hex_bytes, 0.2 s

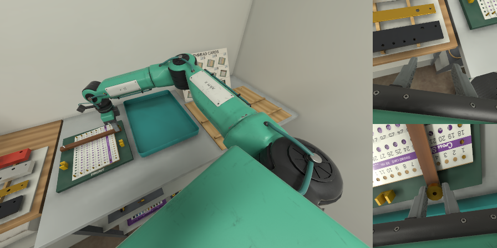R -366 488 441, 1 100 -1, -42 1 91, 25. L -595 411 -34, -5 79 61, 100 0 8, 60. Base. Head -39 46. Camera 1343, 0 72 69, 100 0 0

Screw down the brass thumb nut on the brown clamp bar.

7FF8008007F7810ADCDCC800800800800800800745800800800800800
